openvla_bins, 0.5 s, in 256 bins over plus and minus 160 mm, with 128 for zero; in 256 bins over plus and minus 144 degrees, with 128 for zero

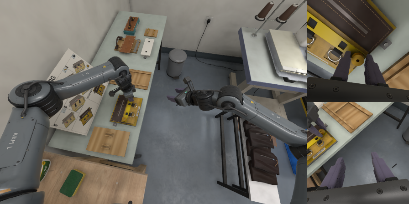R 112 -44 644, -49 -18 85, 72 -63 28, 58. L -151 -31 764, 0 40 92, -32 -87 38, 32. Base. Camera 1550, 0 -41 -91

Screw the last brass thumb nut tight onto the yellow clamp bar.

128 128 128 128 128 128 157 128 128 128 128 136 147 39 128 128 128
